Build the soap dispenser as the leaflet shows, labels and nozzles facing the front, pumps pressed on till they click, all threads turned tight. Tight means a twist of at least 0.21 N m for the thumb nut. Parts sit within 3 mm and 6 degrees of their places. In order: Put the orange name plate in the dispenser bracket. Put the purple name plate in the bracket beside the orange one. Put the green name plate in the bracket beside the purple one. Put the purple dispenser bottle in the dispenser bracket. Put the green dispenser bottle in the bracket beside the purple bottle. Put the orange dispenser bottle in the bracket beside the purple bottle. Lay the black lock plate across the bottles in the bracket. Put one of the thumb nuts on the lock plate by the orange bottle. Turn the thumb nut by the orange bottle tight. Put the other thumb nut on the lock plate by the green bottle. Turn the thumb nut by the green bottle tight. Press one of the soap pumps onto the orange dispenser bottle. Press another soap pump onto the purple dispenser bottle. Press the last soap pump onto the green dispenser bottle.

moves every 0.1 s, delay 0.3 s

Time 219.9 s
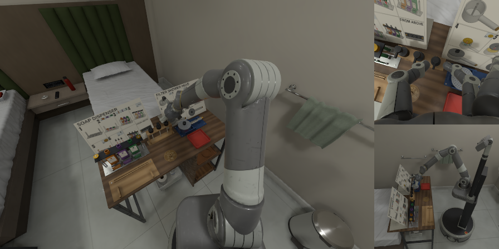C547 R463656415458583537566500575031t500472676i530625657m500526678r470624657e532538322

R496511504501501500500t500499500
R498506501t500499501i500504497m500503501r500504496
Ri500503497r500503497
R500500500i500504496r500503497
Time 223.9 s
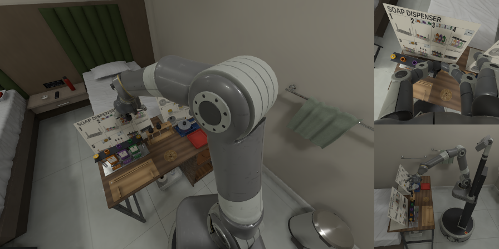C548 R414617383458582538566499575014t500481675i530595676m500518677r470595676e515527295

R457507468
R458510468
R463514472
R468516476501499500500
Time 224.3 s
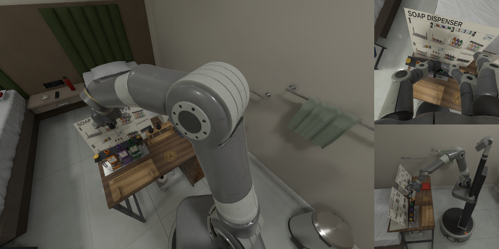C548 R395619368458582538566499575014t500481675i530595676m500518677r470595676e506529294

R480517485
R490516492
R497510497
hold
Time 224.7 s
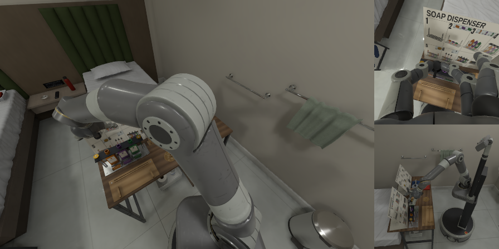C548 R380625357458582539566498575014t500481675i530595676m500518677r470595676e495534293

hold
hold
hold
hold
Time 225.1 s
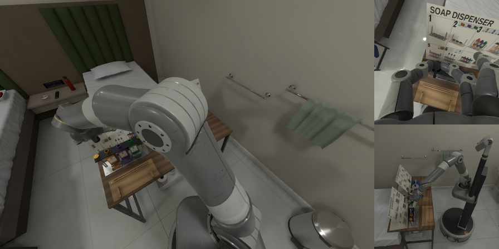C548 R378629356458582539566498575014t500481675i530595676m500518677r470595676e492535293

R500503501500503500500
R499507501500506500500
R498513500499506500500
R500519500500505499500
R500529500500503499500
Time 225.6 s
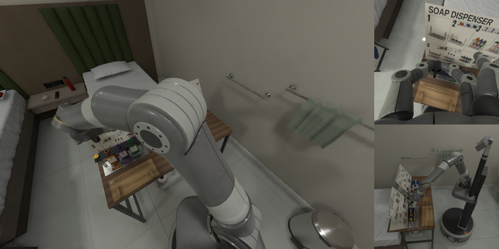C548 R378630356459582540568498573014t500481675i530595676m500518677r470595676e491535293

R500536500
R500539501
R500535501
R501527499
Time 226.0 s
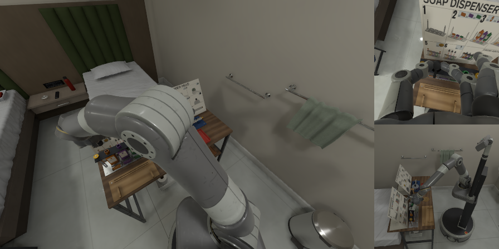C548 R378640356463583542572498569014t500481675i530595676m500518677r470595676e486538292

R501519499
R500509500
hold
hold
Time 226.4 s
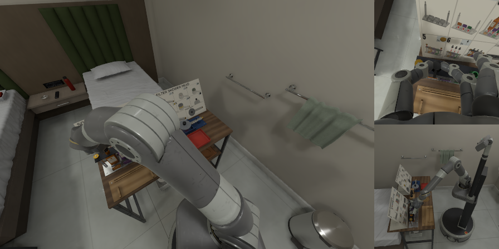C548 R378654356463583542573498569014t500481675i530595676m500518677r470595676e480543293

hold
R501500500
Rt500520492m500469485
Rt500524489m500463480
R500501499t500525488m500462479
R500503499m500461479
R500505500
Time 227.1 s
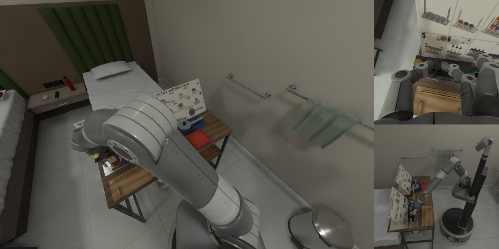C548 R378656356463583542572498569014t500481675i530595676m500518677r470595676e479543293

R500505500
R500505500
R501505500
R501504500
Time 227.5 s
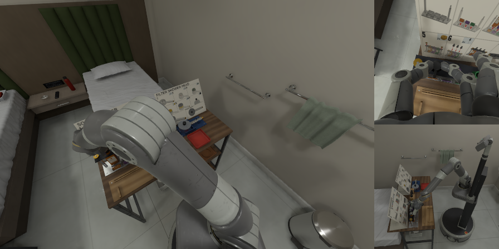C548 R378657356463583542572498569014t500481675i530595676m500518677r470595676e478544292

R500502500
hold
R500500500
hold
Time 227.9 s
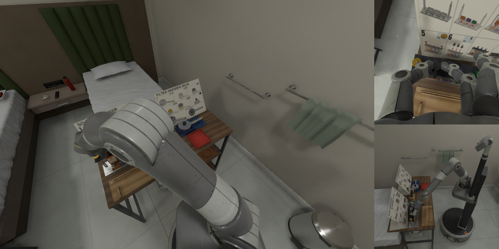C548 R378659356463583542573498569014t500481675i530595676m500518677r470595676e477545292

hold
R500504500
R500508500
R500508500
R501508499
R501509500
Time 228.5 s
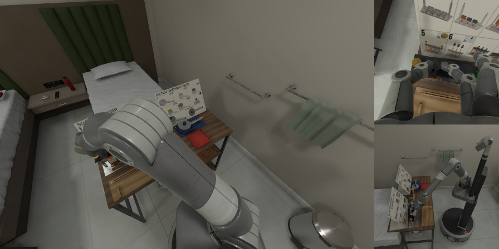C548 R378661356463583542573498569014t500481675i530595676m500518677r470595676e476545292

hold
hold
R501509500
R501511500
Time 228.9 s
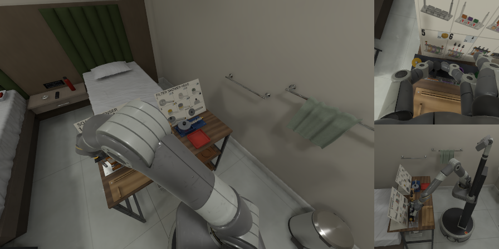C547 R377661356462582542572498569014t500481674i530595676m500519677r470595676e475546292

hold
hold
R501501500
R501493500
R500492501
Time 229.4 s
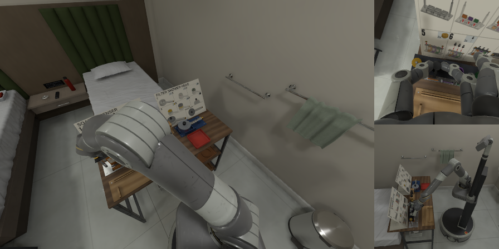C547 R377661356462582542572498569014t500481674i530595676m500519677r470595676e475546292

hold
hold
R500498501
R500501501t500520491m500470485
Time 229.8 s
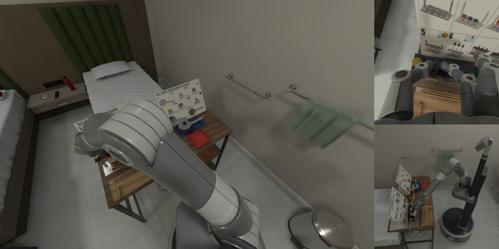C548 R378660356463583542572498569014t500481675i530595676m500518677r470595676e477545292

R501501500t500507497m500489496
Rt500499500m500501500
Rt500498500m500502500
Rt500497500m500502500
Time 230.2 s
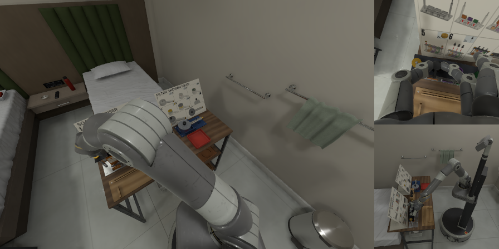C548 R378661356463583542572498569014t500481675i530595676m500518677r470595676e476545292

Rt500496500m500503500
Rt500494500i500514492m500504500r500514493
Ri500517491r500517491
Rt500496501i500517490r500517490
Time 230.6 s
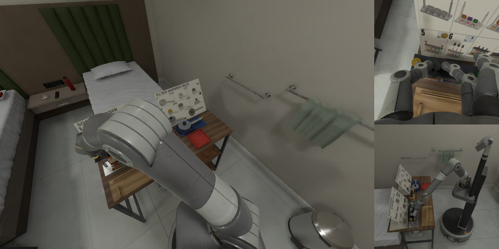C548 R378661356462583542572498569020t500478675i530595676m500521677r470595676e476545292

Ri500515490r500516489
Ri500513490r500513490
Ri500511492r500510492
Rm500501501
